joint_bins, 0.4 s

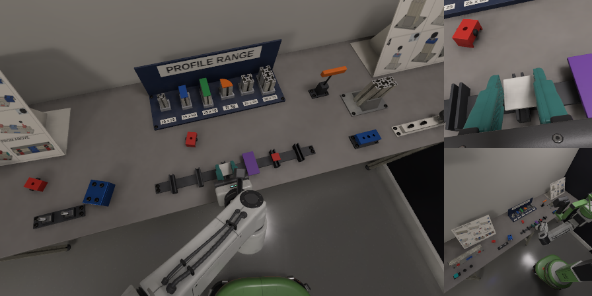R joints -95 69 142 122 25 -54 81, 665 175 49, 80 17 -58, 21 -98 0, 37. Torso joints 579. Base. Camera 498 193 654, 36 -1 -93, -4 -100 0

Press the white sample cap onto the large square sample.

145 132 106 134 100 117 139 69 127 128 128 128
